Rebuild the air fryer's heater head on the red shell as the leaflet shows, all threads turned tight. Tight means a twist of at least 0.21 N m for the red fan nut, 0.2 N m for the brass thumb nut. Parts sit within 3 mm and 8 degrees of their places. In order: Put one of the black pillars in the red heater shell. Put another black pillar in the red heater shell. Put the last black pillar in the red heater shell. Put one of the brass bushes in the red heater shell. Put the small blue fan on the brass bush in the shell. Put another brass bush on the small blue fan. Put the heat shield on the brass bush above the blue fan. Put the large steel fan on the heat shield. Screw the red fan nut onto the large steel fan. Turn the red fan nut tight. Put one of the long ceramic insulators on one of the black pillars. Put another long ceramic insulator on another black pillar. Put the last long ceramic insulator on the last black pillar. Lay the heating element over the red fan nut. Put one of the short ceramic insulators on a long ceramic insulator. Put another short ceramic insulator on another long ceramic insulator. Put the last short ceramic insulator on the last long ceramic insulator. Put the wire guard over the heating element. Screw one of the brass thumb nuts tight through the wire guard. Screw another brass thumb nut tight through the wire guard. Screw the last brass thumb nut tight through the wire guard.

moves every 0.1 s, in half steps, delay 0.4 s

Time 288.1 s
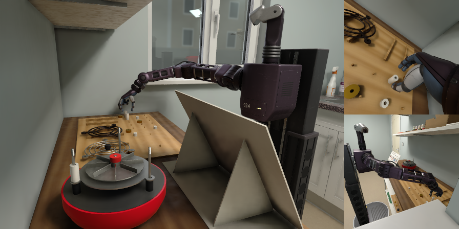C515 R432579561502599490402500480036t513514604i520563606m506563605r492534556l482533550e519521572

R503510498t500504500i500494500m500495500
Rt500504500i500494500m500495500
Rt500504500i500494500m500495500
Rt500505500i500494500m500495500
Rt500505500i500494500m500495500
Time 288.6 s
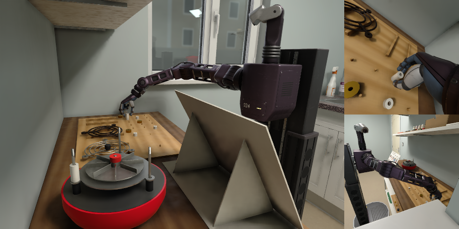C515 R432585561502599490402500480022t513520605i520555606m506556605r492534556l482533550e517521571

Rt500505500i500493500m500495500
Rt500502499i499497499m500499499
Rt501508497i498495497m499497498r500500499l500500499
R503494498t501514495i498493496m499495497r500500497l500500498
R504484500t502517495i498492496m499494497
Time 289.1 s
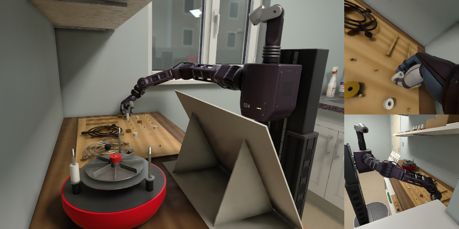C515 R432585561502599490402500480012t513524605i521547607m506550606r492534556l482533550e517521571

R504468495500498500500l500500498
R502454487500496500500m500493497r500500498l501500498
R500448462500490500500r500500498
R499448433500484500500t502514496i498491496r500500498l500500498
R499452407500482500500t502512497i498492497m500494498r500500498l500500498
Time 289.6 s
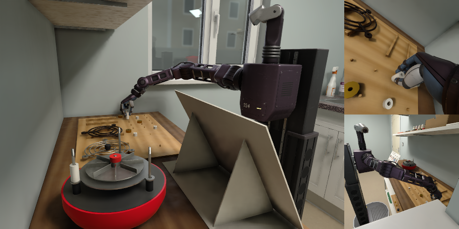C515 R432583561502599490402500480009t512526604i521547606m505550605r492534553l482533548e518521571

R499456392500480500500t502510497i498493497m500495498r500500498
R499458388500482500500i498494498r500500498l500501498
R500458390500482500500t502512496i498493497r500501498
R500456390500484500500
R501454391500484500500m500494497r500501499l500501499
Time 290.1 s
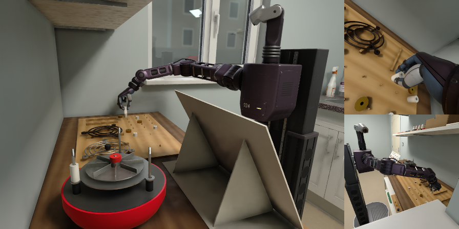C515 R431570543503599490406500466010t512526604i520547606m505549605r492533550l482533545e516515569

R502452393500484500500t502513496
R505452394500484500500
R507450393498486501500r500501499
R508448394498486501500t502514496i498492497
R509446396500486500500
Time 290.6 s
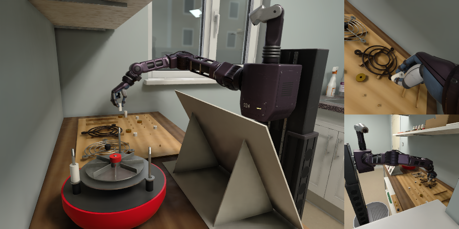C515 R431561519505600491411500455010t513526604i520547605m506549605r492535548l482535543e510505559

R509448396500486500500r499501499
R510448395498484501500t502515495
R510450395498484501500m499493497
R510458409500484500500
R509470426500486500500
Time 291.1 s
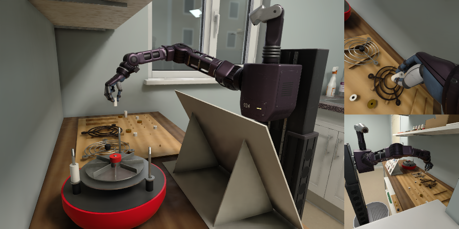C515 R432549494506600492417500445009t513526604i520547605m506549605r492536547l482535543e505496545

R506484456500490500500
R505494481
R504498495498498501500
R504498500
hold
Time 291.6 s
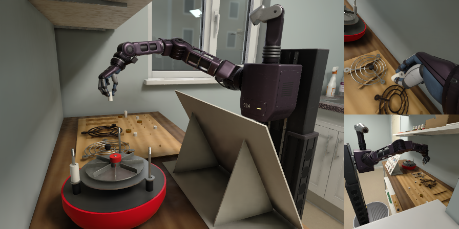C515 R434540474507600493424500435009t513526604i520547606m505549605r491536547l482535543e502493532

hold
hold
R501498502
R502498503
hold
hold
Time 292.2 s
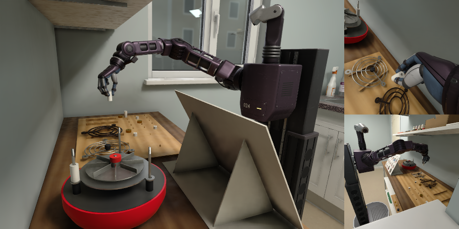C515 R434540473507599492425500434009t513526604i520547606m505549605r491536547l482535543e502493532

hold
B500500501
B499499508
B499496521
B498492537
B497490551
B496488562
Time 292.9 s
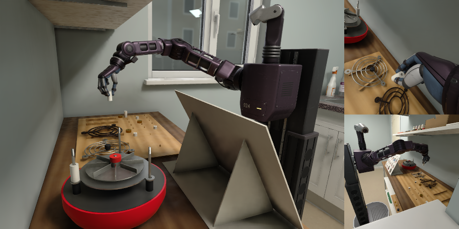C515 R434540473507599492425500434009t513526604i520547606m505549605r491536547l482535543e502493532

B496486569
B496484576
B496484578
Rt501514496i498491497 B496485577
B496486573
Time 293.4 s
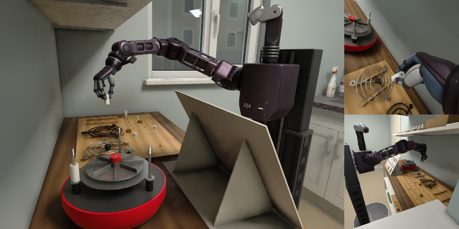C515 R438540447508599493438500421009t513526604i520547606m505549605r491536547l482535543e494493517

B496487566
B497488556
Rt502510497i498493497m500495498 B497491543
B498494530
B499498514
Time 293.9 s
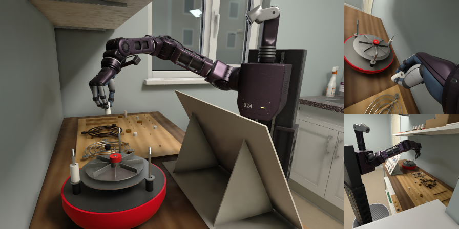C515 R452540412509599496461500408009t512526604i521546606m505549605r491536547l482535543e487493494

Ri498494498
hold
hold
hold
R514504494502500506500
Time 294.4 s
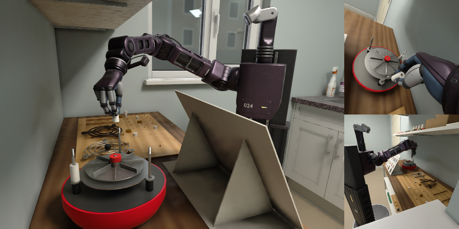C515 R459540400510599497470500405010t512526604i520546605m505549605r491536547l482535543e487493486

R526512488506500512500
R526514488506500512500
R514514492
R502514496
R496516496
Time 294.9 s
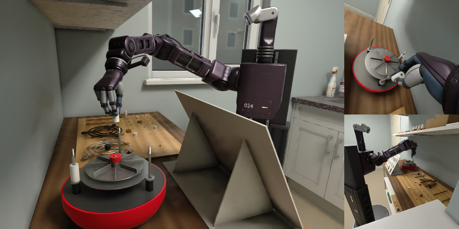C515 R460541400508600497470500405010t512526604i520547606m505549605r491536547l482535543e488492485

R500516498
R504522500500500502500
R506542502
R504560502
R502572502
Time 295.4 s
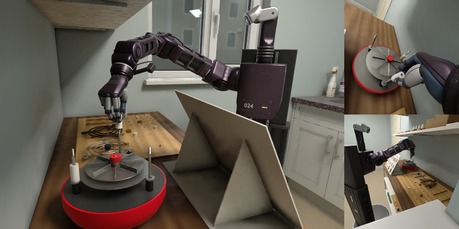C515 R462545398504600499469501405010t512526604i520547606m505549605r491536547l482535543e488492483

R502568502
R502550502
R504530502t502512497i499492497
R502512500
Ri498492497
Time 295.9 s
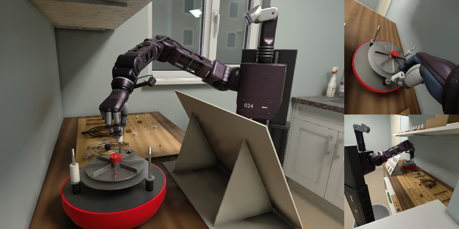C515 R462557398503600500469501405010t512526604i520547606m505549605r491536547l482535543e486497482

Rt502513496m500494498
Rt502514495i497491496m500494497
Rt502515495
Rt501508498i499496498m500497498
R502500502t500500501i501500500m500500501
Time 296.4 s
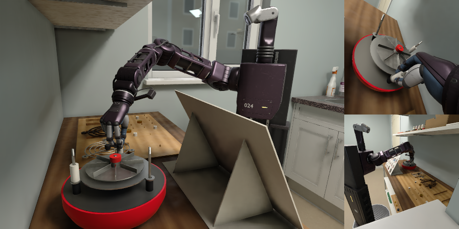C515 R462563398503600499469500405009t512526604i520546606m505549605r491536547l482535543e486499481

R502498502t500498500i500502500m500502500
Rt500496500i500504500m500504500
R500490502t500490500i499515500m500511500r500500501l500500501
R496478504t500485500i500522499m500517500r500498505l500500503
R490464512500506500500t500490500i500516500m500513501r500499504l500499503
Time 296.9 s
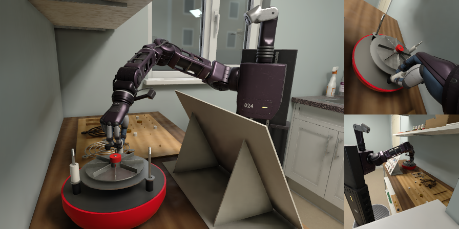C515 R462563398503600499469500405012t512524605i520547606m505550605r491536547l482535543e486499481

R484454526500514500500t500496500i500507500m500506500r501498504l501498505
R476450552500524500500r500499504l500499503
R470456580498528500500i500499500r500499504
R467468604498530500500r500500503l500500501e501460588
R465478614498528500500
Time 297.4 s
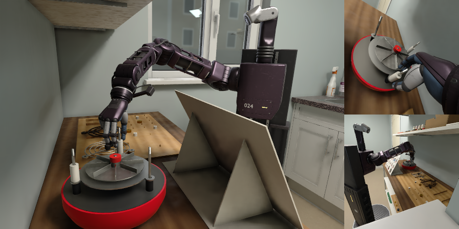C515 R460559400503600500467501406043t512511605i520568605m505567605r491535551l481535546e486496484

R467484616500530500500l501499502
R471490618500530500500
R475496618500530500500
R477500620500530500500e517496594
R477502620500532500500e525492586
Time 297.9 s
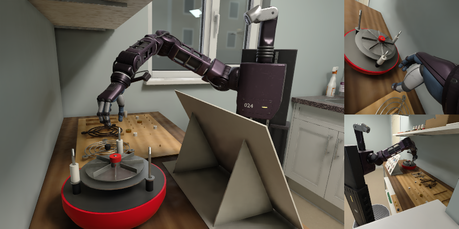C515 R452550421503600497446499416043t512511605i520567605m505567605r492534555l482533549e487488505

R479502620500534500500
R483506620502536500500
R485508622502538500500
R485510622502540500500e544472550
R485512622500540500500e544470540
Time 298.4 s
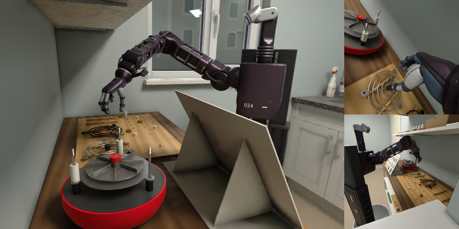C515 R445550450502600494426498433043t512511605i520567605m505567605r492534555l482533550e491486528

R485514622500542500500
R487514622500542500500
R489516620500542500500
R489518620500542500500
R489520618502542500500
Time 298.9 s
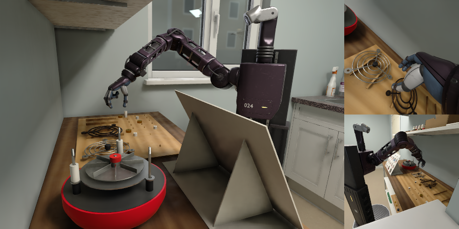C515 R441553480501600493409498460043t512511605i520567605m505567605r492534555l482533550e502480540

R489522618502544498500
R489522618500544500500
R487524616500542500500
R487526616500542500500
R485526614500542500500
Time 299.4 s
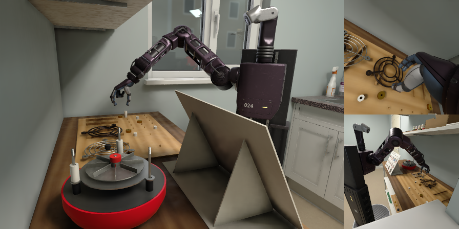C515 R438557509499600492400498494043t512511605i520567605m505567605r492534555l482533550e509478547

R483528614500542500500
R481530612500540500500e484522504
R479530612500540500500
R475532612502540500500
R473532606502540500500
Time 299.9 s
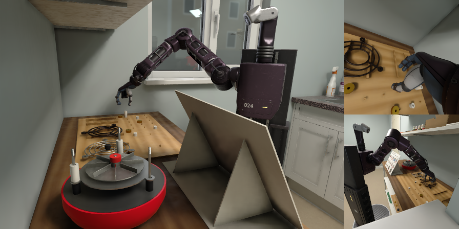C515 R435564538496600491404499529043t512511605i520567605m505567605r492534555l482533550e511482552

R473536596500540500500
R476532576500538500500
R482524546500530500500
R492512522502520500500
R498504506
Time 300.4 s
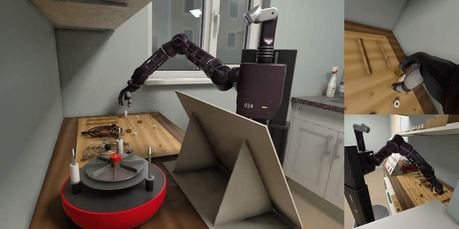C515 R429572565494599492420500560043t512511605i520567605m505567605r492534555l482533550e505490554

hold
hold
hold
hold
R500500494
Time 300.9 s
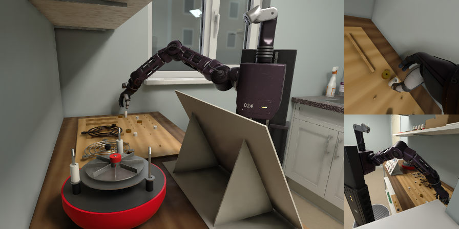C515 R426576575493600493432500573043t512511605i520567605m505567605r492534555l482533550e501495553

R500500492
hold
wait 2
R506510500t501505500i500495500m500495500
R512524504498500502500
R514534504t500505500i500495500m500495500
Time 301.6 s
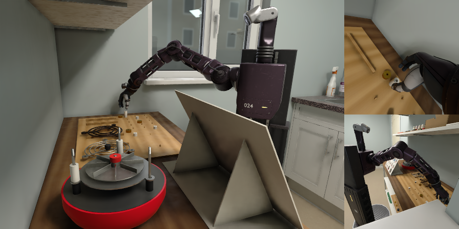C515 R425577574493600493432500573043t512511605i520567605m505567605r492534555l482533550e501495553

R512536502t500505500i500494500m500495500
R508530500t500505500i500494500m500495500
R504522498t500505500i500494500m500495500
R502510498t500506500i500494500m500495500
Rt500506500i500494500m500495500
Rt500505500i500494500m500495500
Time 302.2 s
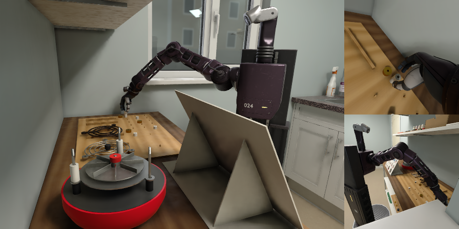C515 R427584575492599492432500573027t513519605i520559606m505559605r492534555l482533550e499498553

Rt500506500i500494500m500495500
Rt500506500i500494500m500495500
R502494496t500503499i500498499m500499500
R502486496t501508497i499496498m500498498l500500499
R502472494t501514495i498494497m500495497r500500498l500500498
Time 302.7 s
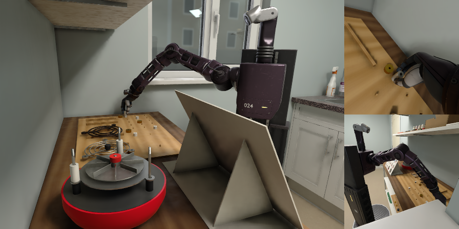C515 R427585575492599492432500573013t513525605i520551606m505552605r492534555l482533550e499499552

R502458492502496500500t502517494i498492497m500493497
R506452472502488500500r500500497l501500498
R510456442500478500500i498491497l501500498
R513462412500470500500m499492496r500500498
R515468392500468500500r500500498l500500498
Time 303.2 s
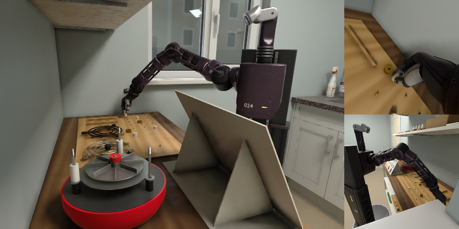C515 R427581575492599493431500573009t513528604i520549605m505551605r492534554l482533549e501496553

R517470386500468500500
R515472384498468500500m500493497r500500498l500500498
R515470384498466500500
R515470384498466500500r500500498l500501498
R515466386500464500500
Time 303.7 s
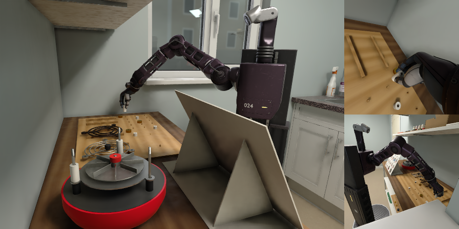C515 R430572558494599492418499558009t513528604i520549606m505550605r492533551l483533546e505486551

R513466386500462500500
R513464386500460500500r500501499l500501499
R513462388498460500500
R513460388498460498500e492484474
R511460388500460498500
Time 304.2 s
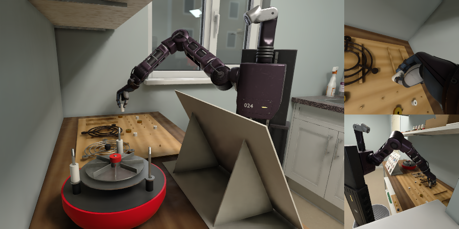C515 R433565530496599490405499532009t513528604i520549606m505551605r492533549l482534544e507481548

R511460386500462500500r499501499
R511462386498462500500
R511460388498464500500
R509460388500466500500
R509462388500468500500
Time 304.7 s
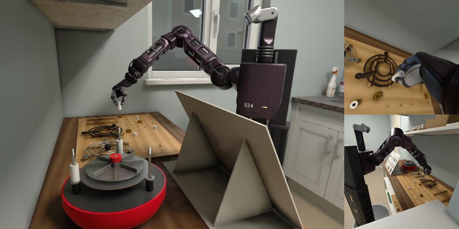C515 R436555503500600490400500499009t513528604i520549606m505551605r492534548l482535543e505478542

R511462386498470500500e468514460
R511464388498470500500e468514454
R511468390498468500500e468516450
R509476406498470500500
R508486432498474500500
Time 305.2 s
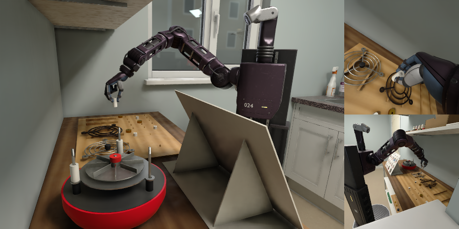C515 R438546475503600491405500470009t513528604i520549606m505551605r491535547l482535543e498480535

R506492462500482500500
R504496484
hold
hold
hold
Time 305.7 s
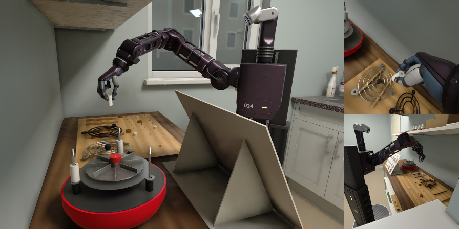C515 R440540453506599492415501448009t513528604i520549606m505551605r491535547l482535543e492484525

Rt501514495r500501500
hold
R504498502
hold
hold
R502500500
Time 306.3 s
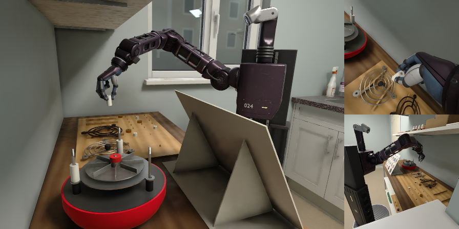C515 R440540452506599492416500446009t512528604i520549606m505551605r491535547l482535543e492484525

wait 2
B503503505
B509511520
B518522538
B524530552
B525531553
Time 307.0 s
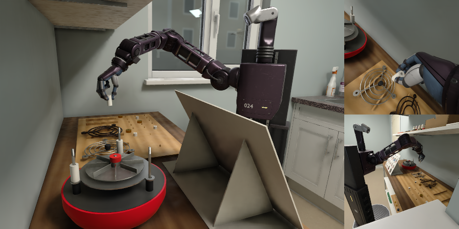C515 R440540453506599492416500446009t512528604i520549606m505551605r491536547l482535543e492484525

B520525543
B512514525
B507507515
B512510522
B522519539
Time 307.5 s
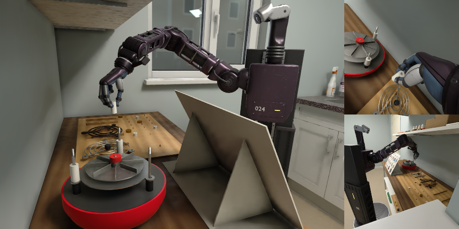C515 R456540415507600493424501435009t512528604i520549606m505551605r491536547l482535543e497484493

B530525552
R513500480502500502500 B530525552
B523519540
B511510520
hold
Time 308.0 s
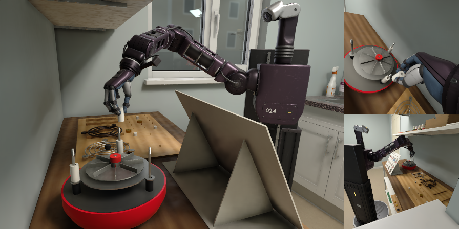C515 R468540393508599492431500427009t512528604i520549606m505551605r491536547l482535543e502484470

hold
hold
hold
hold
Rt503514496m500492497
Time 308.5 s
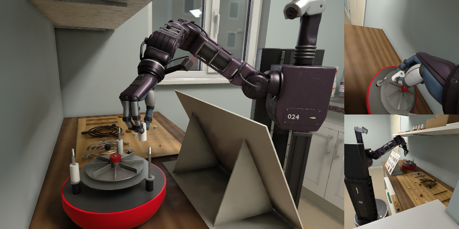C515 R482540370508599494438500421009t512528604i520549606m505551605r491536547l482535543e506484457

hold
hold
hold
hold
R518504490
